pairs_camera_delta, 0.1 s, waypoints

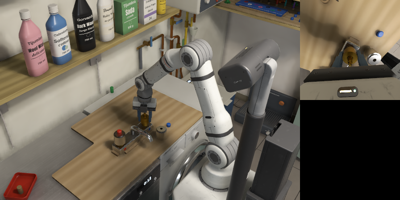R -26 94 1628, 0 79 61, 99 8 -10, 41. Base. Camera 1147, 0 -80 -61

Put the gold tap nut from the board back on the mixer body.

position x=+0 y=+2 z=-1 rotation rx=-0.5 ry=+24.2 rz=+17.8 grip=-10 | base forward=+0 left=+0 turn_left=+0.1
